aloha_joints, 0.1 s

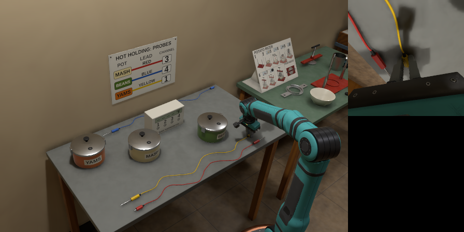R joints 19 -5 119 -16 61 75, 553 -225 15, 1 -26 -96, 100 6 0, 14. Base. Camera -412 1015 1234, 65 -48 -59, -56 -82 4
[0.328, -0.081, 2.076, -0.284, 1.063, 1.313, 0.12, 0.000, 0.000, 0.000]

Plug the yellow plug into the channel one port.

[0.327, -0.085, 2.067, -0.282, 1.076, 1.311, 0.00, 0.000, 0.000, 0.000]
